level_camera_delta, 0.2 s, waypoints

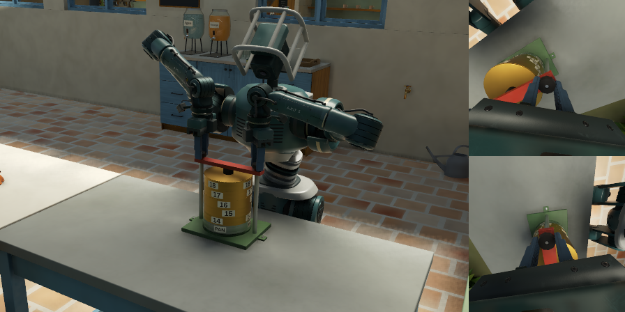R -90 488 1461, -1 100 0, 40 0 92, 31. L 81 488 1366, 0 100 0, 33 0 -94, 29. Base. Camera 727, 1 32 95, 100 -3 0

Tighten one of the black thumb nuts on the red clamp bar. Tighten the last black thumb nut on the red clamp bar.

R500500500499500500470 L500501500501502500472 B500500500
